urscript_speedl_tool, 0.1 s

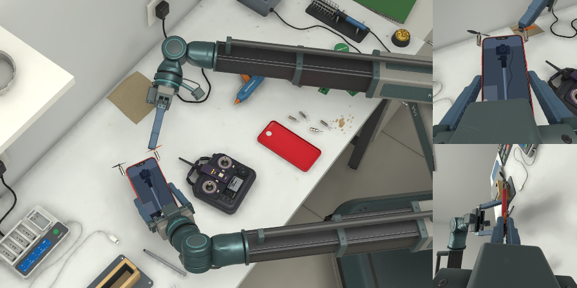R -100 1509 847, -20 31 -93, -11 93 34, 4. L -90 1547 729, -42 47 78, 88 0 48, 78. Camera 1636, 3 87 49, 100 -3 0

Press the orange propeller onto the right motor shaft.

speedl(in_tool([-0.015, 0.003, 0.023, -0.02, 0.03, 0.06]), a=5) # right
rq_move(255) # right
speedl(in_tool([0.000, 0.000, 0.000, 0.00, 0.00, 0.00]), a=5) # left
rq_move(38) # left
